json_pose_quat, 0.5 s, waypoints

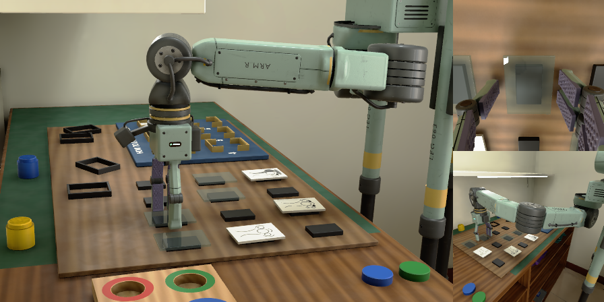R 705 290 832, 0 1 -100, -1 -100 -1, 70. Base. Camera 899 1250 1209, -28 -92 -27, -96 28 2
{"arm": {"position": [0.705, 0.290, 0.832], "rotation": [0.003, -1.000, 0.004, 0.000], "gripper": 0.070}, "base": [0.000, 0.000, 0.000]}

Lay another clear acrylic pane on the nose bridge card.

{"arm": {"position": [0.705, 0.289, 0.833], "rotation": [-0.001, -1.000, 0.004, -0.002], "gripper": 0.051}}
